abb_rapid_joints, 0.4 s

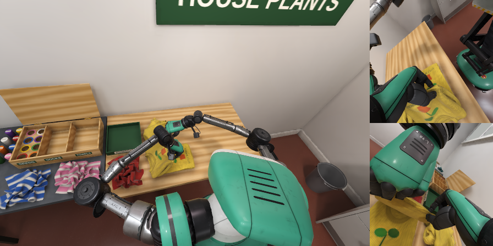R joints 85 23 -77 88 101 -48 -30, 503 120 168, 4 28 -96, 9 96 28, 0, tips 16 38 123, 16 55 125, 7 45 63, -10 43 56, -22 42 51. L joints 83 57 -67 125 95 -82 -19, 378 123 167, -2 27 -96, -9 96 27, 0, tips 14 -39 124, 16 -55 125, 7 -45 62, -10 -42 56, -22 -42 51. Torso joints 232. Base. Camera -31 247 971, 60 -24 -76, -26 -96 10
T_ROB_R: MoveAbsJ [85.0,23.5,-77.2,87.9,101.1,-48.1,-30.2], vmax, fine, tool0;
T_ROB_R: g_MoveTo 0.0;
T_ROB_R: Set_thumb [15.6,38.4,123.1];
T_ROB_R: Set_index [16.3,55.4,124.5];
T_ROB_R: Set_middle [6.6,44.8,62.7];
T_ROB_R: Set_ring [-9.9,42.6,55.7];
T_ROB_R: Set_little [-21.9,41.8,50.6];
T_ROB_L: MoveAbsJ [82.5,57.0,-67.2,124.6,95.1,-82.4,-18.7], vmax, fine, tool0;
T_ROB_L: g_MoveTo 0.0;
T_ROB_L: Set_thumb [14.2,-38.6,123.6];
T_ROB_L: Set_index [16.3,-55.4,124.9];
T_ROB_L: Set_middle [6.5,-44.7,62.4];
T_ROB_L: Set_ring [-10.3,-42.4,56.0];
T_ROB_L: Set_little [-21.9,-41.6,50.9];
Set_torso [231.8];
Set_base [0.0,0.0,0.0];

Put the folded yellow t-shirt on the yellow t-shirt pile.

T_ROB_R: MoveAbsJ [80.5,28.3,-75.8,90.3,102.6,-47.5,-35.6], vmax, fine, tool0;
T_ROB_R: Set_thumb [18.8,68.5,108.0];
T_ROB_R: Set_index [22.2,26.7,109.0];
T_ROB_R: Set_middle [6.6,44.9,62.7];
T_ROB_R: Set_ring [-10.0,42.8,55.6];
T_ROB_R: Set_little [-21.5,41.8,50.5];
T_ROB_L: MoveAbsJ [81.4,50.8,-70.5,123.2,89.4,-81.6,-14.4], vmax, fine, tool0;
T_ROB_L: Set_thumb [19.3,-70.6,107.5];
T_ROB_L: Set_index [22.3,-26.1,108.7];
T_ROB_L: Set_middle [6.5,-44.8,62.9];
T_ROB_L: Set_ring [-10.6,-42.7,55.9];
T_ROB_L: Set_little [-21.5,-41.6,50.8];
